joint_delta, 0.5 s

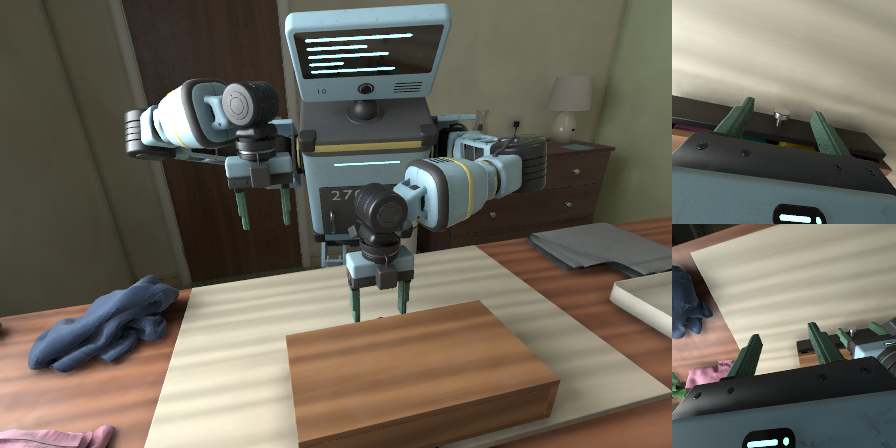R joints 145 47 -91 110 -69 100 -128, 455 -219 1038, -1 -1 -100, -21 98 -1, 65. L joints 126 8 -97 81 -84 84 -96, 527 -13 872, -1 0 -100, -20 98 0, 80. Torso joints 352. Base. Camera 1052 -84 1277, -92 -1 -39, 1 100 -5

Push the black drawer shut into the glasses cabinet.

R500500500499500500500500 L574511561575562567571500 B500500500
